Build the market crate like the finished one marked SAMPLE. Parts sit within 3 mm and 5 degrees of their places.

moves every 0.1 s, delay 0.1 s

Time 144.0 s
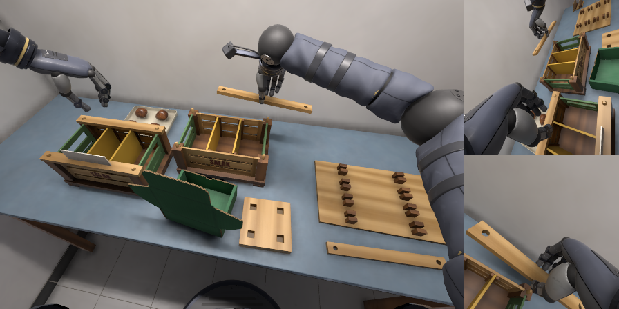C551 R515599387501600499517501599025t515525624i521565626m504565625r487561622l472561609e578559317 L413582355500600500416500445024t515473624i521433626m504434625r488433622l473431609e369562274 E500552

R446501502e454499510
R457501502500499500500
R471501501
R484500501
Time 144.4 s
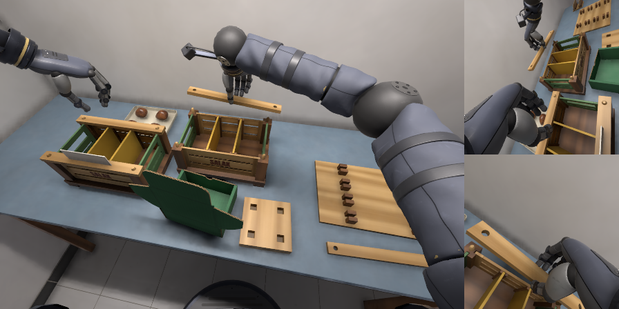C551 R496599387501600499516501599025t515525624i521565626m504565625r487561622l472561609e561558320 L413582355500600500416500445024t515473624i521433626m504434625r488433622l473431609e369562274 E500552

hold
hold
hold
hold
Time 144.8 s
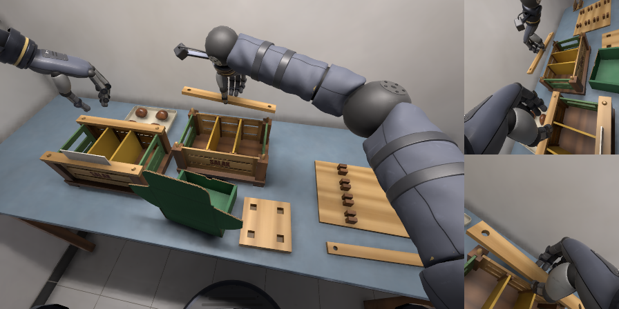C551 R494599388500600500516500599025t515525624i521565626m504565625r487561622l472561609e559558320 L413582355500600500416500445024t515473624i521433626m504434625r488433622l473431609e369562274 E500552

R500507500501500498500
R500514499501499496500
R499518499501499495500
R499518500501499495500
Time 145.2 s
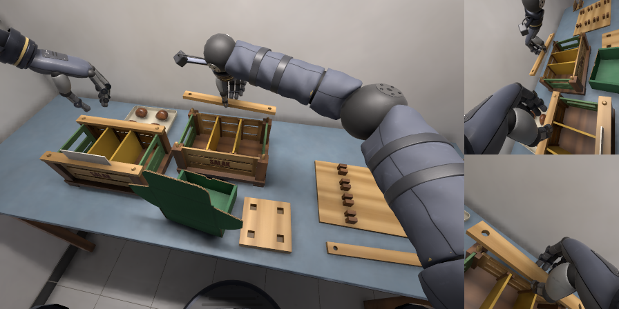C551 R495604388505600501515498599025t515525624i521565626m504565625r487561622l472561609e558560320 L413582355500600500416500445024t515473624i521433626m504434625r488433622l473431609e369562274 E500552

R500517500502500495500t501518496r501496498
R500513499502500496500
R500508499
R500504499t501518495i499489497m500497499r500498499
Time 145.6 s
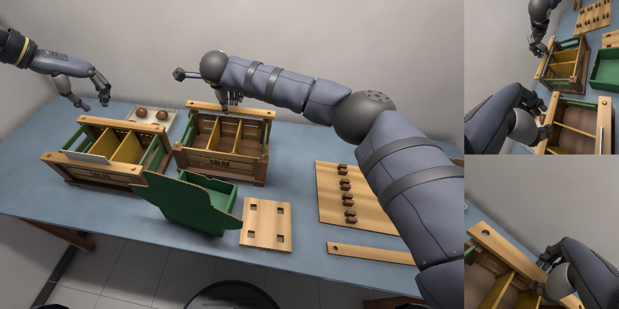C551 R495610387511599503514495599025t516525625i521564626m504564625r488560622l472561609e556563319 L413582355500600500416500445024t515473624i521433626m504434625r488433622l473431609e369562274 E500552

R500502500
R500503500
R500505500
R500506500
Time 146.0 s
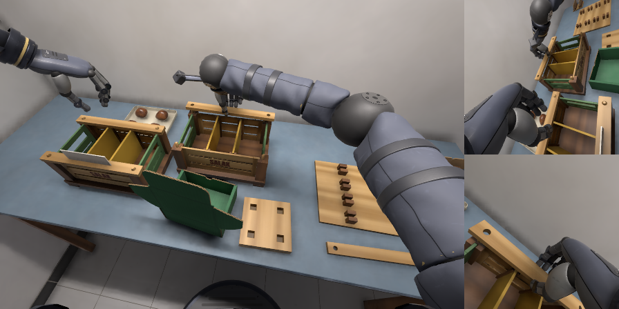C551 R495612388511599503514495599025t516525624i521565626m504565625r487560621l472561609e556564319 L413582355500600500416500445024t515473624i521433626m504434625r488433622l473431609e369562274 E500552

R500508500
R501512500499500500500e499503500
R501515500e499503500
R500517500
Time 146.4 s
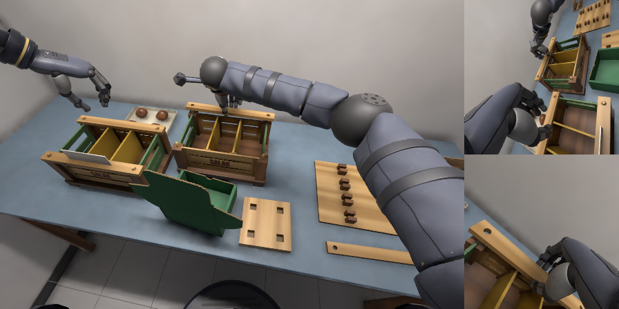C551 R494613389511599504514495599025t515525624i521565626m504565626r487561621l472561609e555564320 L413582355500600501416500445024t515473624i521433626m504434625r488433622l473431609e369562275 E500552

R500516499m500495498r500499500
hold
hold
R501510499500500500500
